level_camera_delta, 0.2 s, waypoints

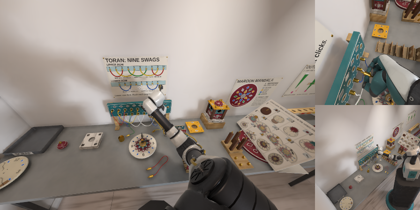R -11 491 613, -50 71 49, 84 54 8, 2, tips 18 34 106, 19 57 108, 6 44 64, -10 43 57, -22 42 52. Base. Head -45 35. Camera 717, 0 58 82, 100 0 0

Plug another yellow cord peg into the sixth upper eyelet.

R441512487491493512498t501503499i501495497m500500500r500500500l500500500 B500500500
